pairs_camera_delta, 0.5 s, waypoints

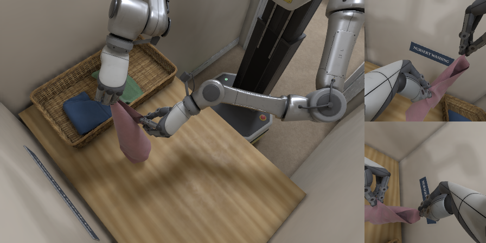R -202 -64 754, -43 46 78, 0 86 -51, 0, tips 18 46 135, 27 55 136, 6 51 135, -11 52 132. L -118 -1 874, -80 1 60, 32 -84 43, 0, tips 17 -40 136, 26 -53 135, 6 -52 136, -11 -51 131. Base. Camera 1089, 6 -46 -89

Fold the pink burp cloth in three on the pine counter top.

R: position x=-8 y=-2 z=+6 rotation rx=-2.3 ry=+8.4 rz=-3.7 thumb thumb_x=+2 thumb_y=+19 thumb_z=-7 index index_x=-4 index_y=-12 index_z=-5 middle middle_x=+0 middle_y=-5 middle_z=-3 ring ring_x=+0 ring_y=+0 ring_z=+0 | L: position x=+17 y=+5 z=-28 rotation rx=-3.3 ry=+7.5 rz=+6.2 thumb thumb_x=+3 thumb_y=-23 thumb_z=-8 index index_x=-4 index_y=+11 index_z=-4 middle middle_x=+0 middle_y=+7 middle_z=-4 ring ring_x=+0 ring_y=-1 ring_z=+0 | base forward=+0 left=+0 turn_left=+0.0
